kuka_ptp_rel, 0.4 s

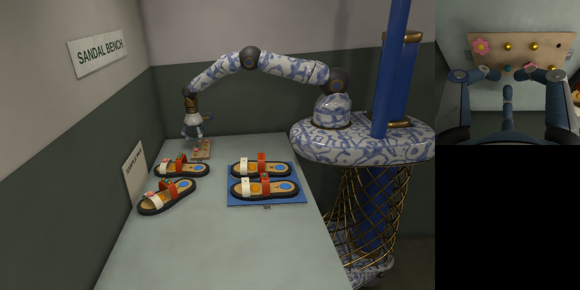R joints 9 65 -12 57 13 59 -80, 654 -155 50, 0 0 -100, 51 86 0, 25, tips 0 -21 132, 17 10 132, -17 10 132. Torso joints 570. Base. Camera 447 1107 638, 7 -89 -44, -100 -4 -9

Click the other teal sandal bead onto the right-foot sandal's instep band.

PTP_REL {A1 0.25, A2 3.02, A3 0.59, A4 -0.55, A5 0.07, A6 -2.76, A7 0.03}
GRIP(20.2)
SET_thumb({thumb_x 0.0, thumb_y 2.6, thumb_z 0.0})
SET_index({index_x -2.2, index_y -1.2, index_z -0.6})
SET_middle({middle_x 1.7, middle_y -1.1, middle_z 0.0})
